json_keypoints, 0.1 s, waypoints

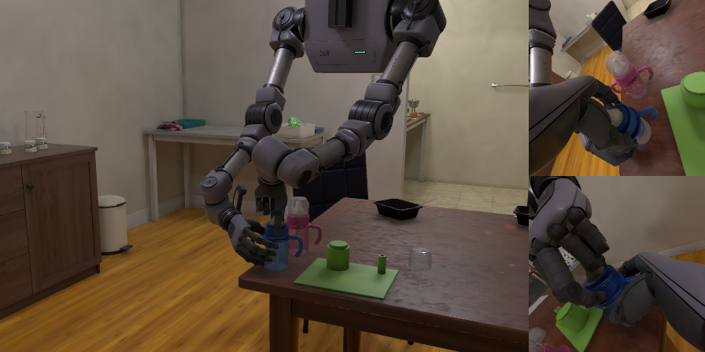R 471 59 63, -40 85 -34, 91 42 0, 53, tips 15 13 124, 24 80 125, 5 82 125, -14 80 122, -34 75 109. L 468 62 106, 0 -1 -100, 78 62 0, 52, tips 15 -11 124, 23 -77 125, 5 -78 125, -11 -40 59, -27 -38 54. Base. Camera 1422 814 475, -75 -63 -19, -64 77 0
{"right": {"points": [518.9, -43.4, 103.7, 438.5, 43.7, 62.8, 504.5, 74.2, 62.5], "thumb": [15.5, 13.2, 124.4], "index": [23.5, 80.4, 125.4], "middle": [5.0, 81.6, 125.1], "ring": [-13.8, 80.3, 121.9], "little": [-34.0, 75.4, 109.4]}, "left": {"points": [467.4, 62.7, 225.6, 495.7, 84.1, 105.5, 439.7, 39.5, 105.6], "thumb": [14.6, -11.0, 124.4], "index": [23.2, -77.2, 125.3], "middle": [5.0, -77.9, 125.3], "ring": [-11.4, -39.9, 58.8], "little": [-27.2, -37.8, 53.9]}, "base": [0.0, 0.0, 0.000]}

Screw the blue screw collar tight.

{"right": {"points": [519.0, -43.6, 104.2, 445.5, 46.4, 62.4, 498.6, 70.9, 62.7], "thumb": [17.6, 43.2, 117.4], "index": [23.5, 65.2, 123.5], "middle": [5.0, 71.2, 123.1], "ring": [-14.8, 77.1, 121.4], "little": [-34.3, 75.7, 109.4]}, "left": {"points": [467.2, 62.8, 226.4, 493.0, 87.3, 106.4, 442.3, 36.6, 106.5], "thumb": [14.6, -11.0, 123.4], "index": [23.2, -78.1, 125.3], "middle": [5.0, -78.9, 125.3], "ring": [-11.4, -39.9, 60.0], "little": [-27.1, -37.8, 54.6]}, "base": [0.0, 0.0, 0.001]}
